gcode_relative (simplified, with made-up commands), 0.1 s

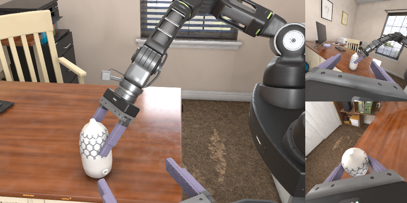R 626 123 102, 49 44 -75, 66 -75 0, 83. L 471 399 254, 52 -85 -7, -85 -52 -3, 110. Camera 420 759 607, 7 -86 -50, -100 -8 0

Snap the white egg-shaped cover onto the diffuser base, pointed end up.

T1 G91 G1 X0.1 Y0.0 Z2.0 A0.0 B0.0 C0.0 S77.2
